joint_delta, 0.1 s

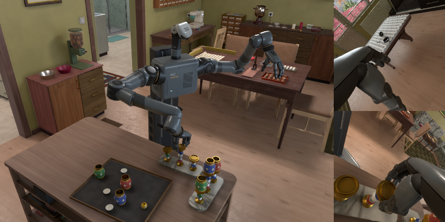R joints 63 80 -70 112 126 -64 -76, 468 -204 145, 1 0 -100, -33 94 -1, 46, tips 15 14 123, 26 76 124, 6 76 124, -14 43 57. L joints 0 76 47 120 85 -104 20, 421 462 449, 0 0 -100, -100 0 0, 96, tips 17 13 122, 29 -106 123, 6 -107 125, -18 -107 121. Torso joints 680. Camera 1442 -857 1020, -76 43 -49, 49 87 2

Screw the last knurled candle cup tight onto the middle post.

R501502507499513479484487t500499500i500499500m500499500r500500500 L500499503502501498500500
